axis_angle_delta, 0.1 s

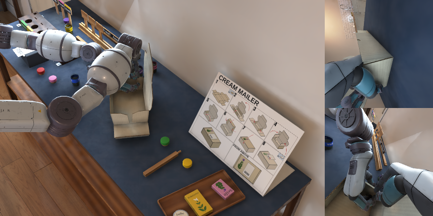R 861 149 96, 9 -16 -98, 26 96 -13, 0, tips 18 48 150, 31 60 152, 5 63 154. L 861 154 37, 86 -8 -51, 15 98 9, 7, tips 22 -46 152, 30 -75 153, 6 -72 153. Base. Camera 502 -1241 1324, 24 66 -71, 94 -34 0

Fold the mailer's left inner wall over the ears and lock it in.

right position: 0.0 0.0 -0.6; rotation: -0.43 -0.63 -0.65 0.1; gripper: 0.0; thumb: 0.4 2.3 -0.9; index: 0.0 -0.9 -0.4; middle: 0.1 -0.7 -0.4
left position: 0.0 -0.1 -0.1; rotation: -0.42 -0.79 0.44 0.3; gripper: 0.0; thumb: 0.1 -0.6 -0.2; index: 0.0 0.3 -0.1; middle: 0.0 0.2 -0.1
base: 0.0 0.0 0.0
